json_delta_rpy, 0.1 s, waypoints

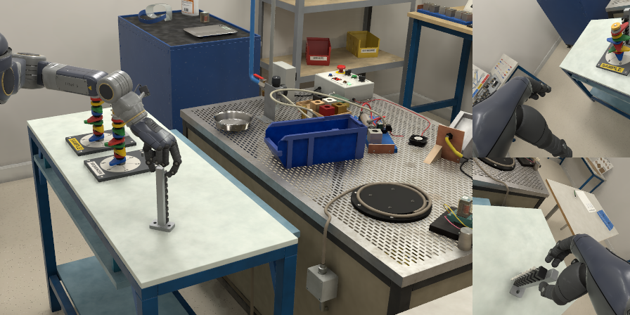R 176 -586 167, -1 0 -100, -39 -92 0, 34, tips 15 22 124, 24 72 125, 6 72 126, -10 40 66, -21 39 59. L 492 -50 342, 0 0 -100, -100 0 0, 96, tips 15 12 123, 21 -106 124, 4 -106 125, -13 -107 122, -28 -104 102. Base. Camera -1335 -691 886, 91 -5 -41, -5 -100 2

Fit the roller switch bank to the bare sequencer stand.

{"right": {"position": {"x": 0.4, "y": 0.2, "z": -9.2}, "rotation": {"roll": -0.1, "pitch": -0.2, "yaw": -0.1}, "grip": 0.35, "thumb": {"thumb_x": 0.1, "thumb_y": 1.4, "thumb_z": 0.0}, "index": {"index_x": 0.0, "index_y": -2.0, "index_z": 0.0}, "middle": {"middle_x": 0.0, "middle_y": -2.5, "middle_z": -0.5}, "ring": {"ring_x": -0.1, "ring_y": -0.7, "ring_z": -0.6}, "little": {"little_x": -0.1, "little_y": 0.5, "little_z": -0.8}}, "left": {"position": {"x": 0.0, "y": 0.5, "z": 0.0}, "rotation": {"roll": -0.1, "pitch": -0.1, "yaw": 0.0}}, "base": {"forward": 0.0, "left": -0.2, "turn_left": 0.0}}
